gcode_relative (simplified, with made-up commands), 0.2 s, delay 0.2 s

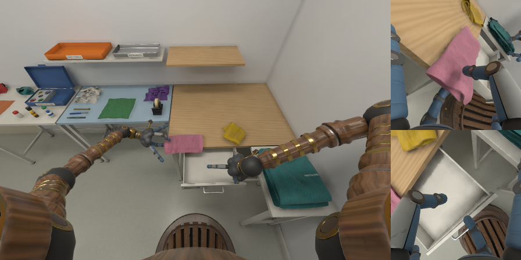R 449 -223 863, 37 -1 -93, -93 4 -37, 58, tips 0 -39 179, 146 0 157, 0 39 179, -146 0 157. L 667 203 802, 3 -88 -47, 1 -47 88, 45, tips 0 33 178, 143 0 161, 0 -31 178, -145 0 158. Base. Head 0 52. Camera 112 0 1658, 61 0 -79, 0 -100 0

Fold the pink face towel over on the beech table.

T1 G91 G1 X0.0 Y0.0 Z0.0 A0.0 B0.0 C0.0 S58.3
T2 G91 G1 X-0.2 Y0.3 Z1.8 A0.0 B0.0 C0.0 S36.1
T2 M100 (thumb) 0.0 0.3 0.5
T2 M100 (index) 2.2 0.0 -0.3
T2 M100 (middle) 0.0 -0.8 0.1
T2 M100 (ring) -3.0 0.0 -2.7
